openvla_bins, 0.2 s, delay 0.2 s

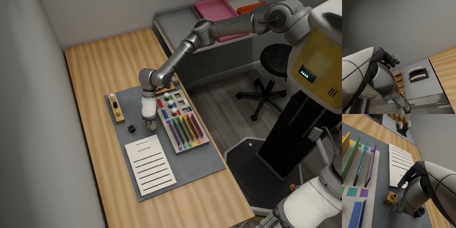R -87 46 1287, 0 59 81, -6 80 -59, 27, tips 14 21 134, 16 80 135, 7 47 80, -11 44 71. L 231 225 574, 0 57 82, 81 -48 34, 104, tips 9 10 133, 25 -112 135, 7 -113 135, -11 -113 131. Base. Camera 1156, 0 -57 -82

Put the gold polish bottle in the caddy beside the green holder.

128 133 135 128 128 128 49 128 128 128 128 128 128 128 128 128 128 128 128 128 128 128 128 128 128 255 128 128 128 128 128 128 128 128 128 128 128 128 128 128 128
